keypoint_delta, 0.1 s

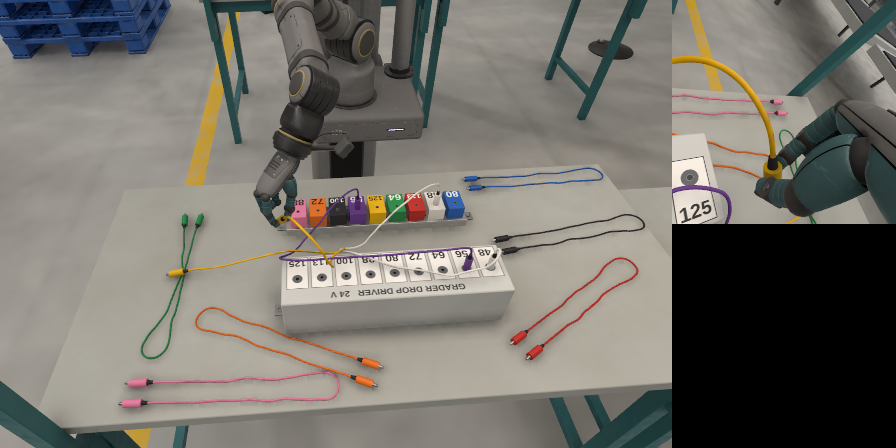R -100 529 524, 5 100 -7, -75 -1 -66, 3, tips 14 28 104, 13 50 105, 6 38 53. Base. Camera 748, -1 72 69, 100 1 0

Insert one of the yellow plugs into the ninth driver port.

R524521484513496468516496479t500510497i502490496m500500500 B500500500
